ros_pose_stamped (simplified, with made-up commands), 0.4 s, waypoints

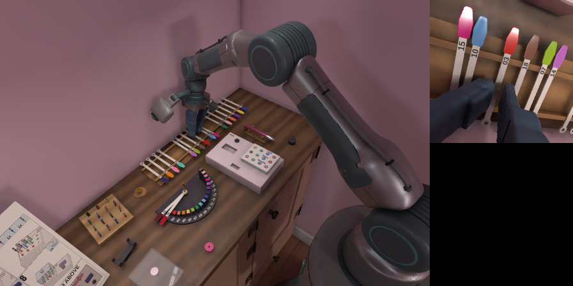R 704 -60 37, 0 22 -97, -4 97 22, 11. Camera 112 413 768, 49 -48 -73, -74 -67 -6
pose: {position: {x: 0.7043, y: -0.0600, z: 0.0373}, orientation: {x: -0.020, y: 0.993, z: 0.113, w: 0.000}}
gripper: {position: 0.0107}

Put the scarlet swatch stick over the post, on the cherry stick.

pose: {position: {x: 0.7045, y: -0.0580, z: 0.0147}, orientation: {x: -0.019, y: 0.993, z: 0.114, w: 0.001}}
